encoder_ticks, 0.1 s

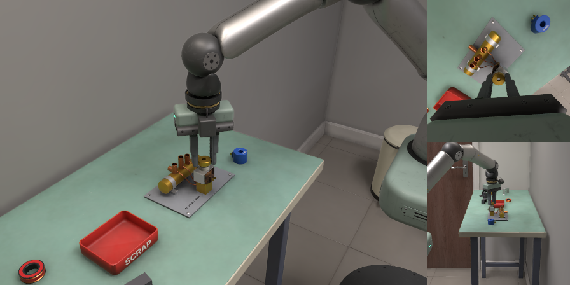R joints -34 42 25 75 -18 67 -76, 449 461 87, 0 0 -100, -70 -72 0, 27. Torso joints 449. Camera 38 1046 560, 47 -71 -52, -83 -55 0
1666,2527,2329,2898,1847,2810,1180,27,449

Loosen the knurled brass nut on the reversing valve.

1705,2540,2398,2898,1796,2822,903,17,449
